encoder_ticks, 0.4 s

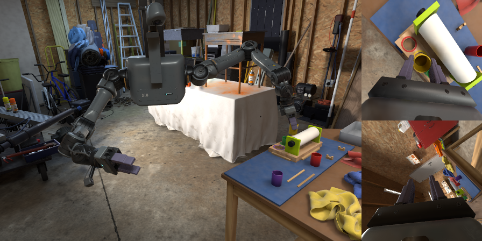R joints 48 24 -28 67 -46 18 -29, 716 -75 223, 48 88 0, -37 20 -91, 40. L joints 36 118 -61 104 -56 -2 -20, 254 728 124, 11 33 -94, 95 -30 0, 41. Torso joints 306. Base. Camera 1371 46 613, -94 6 -35, 7 100 -4
2592,2318,1726,2815,1529,2251,1720,40,2453,3389,1356,3236,1405,2021,1822,41,306,0,0,2048

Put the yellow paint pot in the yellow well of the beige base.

2592,2318,1726,2816,1529,2251,1720,40,2442,3355,1311,3222,1456,1991,1823,31,306,0,0,2048
